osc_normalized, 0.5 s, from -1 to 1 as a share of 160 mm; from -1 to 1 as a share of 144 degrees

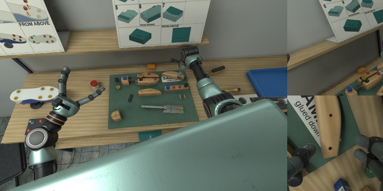R 573 -439 91, 24 -15 -96, 76 -59 28, 54, tips 0 -36 146, 12 35 147, -12 35 147. L 468 98 386, 71 -70 10, -65 -70 -31, 126, tips 0 75 145, 12 -74 147, -12 -74 147. Base. Camera 115 -22 821, 44 -15 -88, -33 -95 0

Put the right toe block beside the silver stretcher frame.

[-0.001, 0.000, -0.010, 0.000, 0.000, 0.000, 0.15, 0.000, 0.000, 0.000, 0.000, 0.000, 0.000, 0.000, 0.000, 0.000, 0.000, -0.001, 0.000, 0.000, 0.000, 0.000, -1.00, 0.000, 0.000, 0.000, 0.000, 0.000, 0.000, 0.000, 0.000, 0.000, 0.000, 0.000, 0.000]
